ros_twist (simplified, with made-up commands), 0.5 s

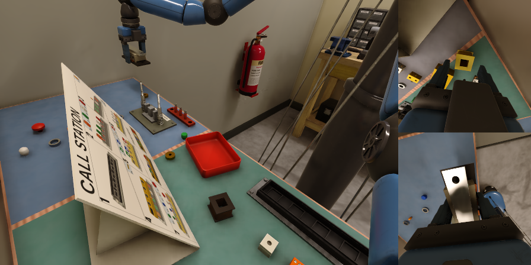R 677 -294 157, 0 0 -100, -74 -67 0, 58. L 337 728 66, 0 0 -100, 99 -14 0, 68. Base. Camera 404 579 440, -1 -80 -60, -100 -2 5

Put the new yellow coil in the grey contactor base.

right_twist: {linear: {x: 0.000, y: 0.000, z: 0.000}, angular: {x: 0.00, y: 0.00, z: 0.00}}
right_gripper: {position: 0.048}
left_twist: {linear: {x: -0.001, y: -0.001, z: -0.017}, angular: {x: 0.00, y: 0.00, z: 0.00}}
left_gripper: {position: 0.068}
cmd_vel: {linear: {x: 0.000, y: 0.000}, angular: {z: 0.000}}
